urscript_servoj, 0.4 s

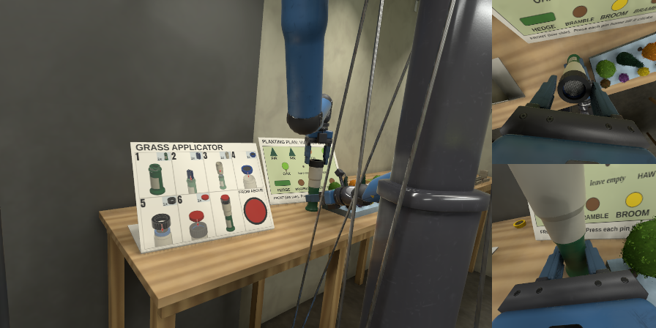R joints -17 -9 66 148 -17 27, 488 -57 52, 85 42 -31, 44 -90 2, 41. L joints -33 22 84 1 -106 -151, 489 -54 201, 0 -2 -100, -8 -100 2, 64. Torso joints 845. Base. Camera -559 440 372, 96 -19 -18, -18 -98 7
servoj([-0.2908, -0.1556, 1.1539, 2.5744, -0.2944, 0.4780]) # right
rq_move(143) # right
servoj([-0.5752, 0.3909, 1.4739, 0.0166, -1.8525, -2.6412]) # left
rq_move(82) # left
set_torso([0.845])
set_base([0.000, 0.000, 0.0000])

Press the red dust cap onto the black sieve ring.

servoj([-0.2848, -0.1526, 1.1470, 2.5346, -0.3083, 0.5137]) # right
rq_move(170) # right
servoj([-0.5736, 0.3970, 1.4801, 0.0081, -1.8676, -2.6609]) # left
rq_move(61) # left
set_base([0.000, 0.000, 0.0001])
